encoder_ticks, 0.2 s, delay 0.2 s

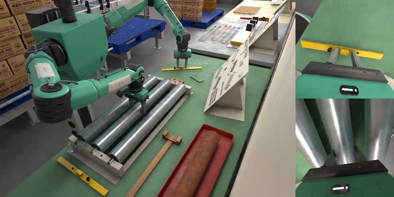R joints 94 39 -104 120 87 -78 2, 473 -129 898, 0 0 -100, -98 18 0, 59. L joints -54 122 27 105 102 -56 147, 534 435 864, 0 0 -100, 91 41 0, 44. Torso joints 604. Base. Camera 856 -779 1517, -36 72 -59, 91 41 -6
3120,2489,864,3417,3033,1156,2073,59,1436,3438,2350,3239,3211,1416,3721,44,604,0,0,2048

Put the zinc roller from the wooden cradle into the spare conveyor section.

3115,2488,861,3417,3028,1158,2074,76,1431,3439,2349,3238,3208,1424,3723,0,604,0,0,2048
